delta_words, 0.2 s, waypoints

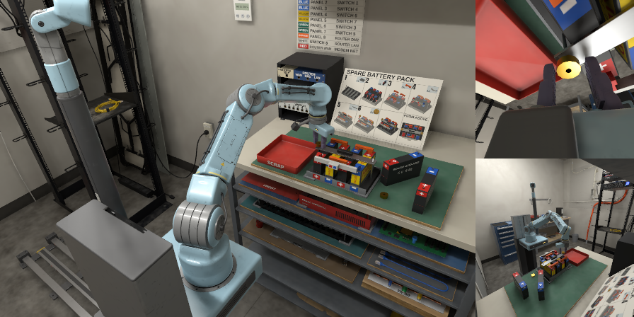R 250 702 1172, 1 100 0, 46 0 -89, 36. Base. Camera 836, -5 54 84, 100 9 0

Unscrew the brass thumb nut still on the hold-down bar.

R right 8 down 1 away 2 cw 30 B500500500
